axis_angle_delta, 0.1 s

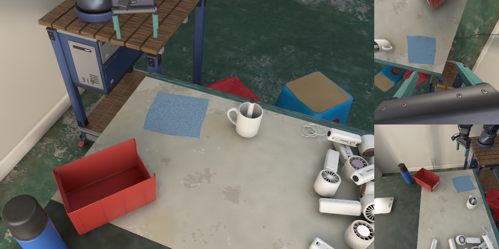R 547 347 332, 1 0 -100, 47 -88 0, 93. Camera 1287 796 873, -63 -25 -73, -38 93 1

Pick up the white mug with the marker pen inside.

position: -0.9 3.6 -2.9; rotation: 0.17 -0.72 0.67 7.9; gripper: 6.4
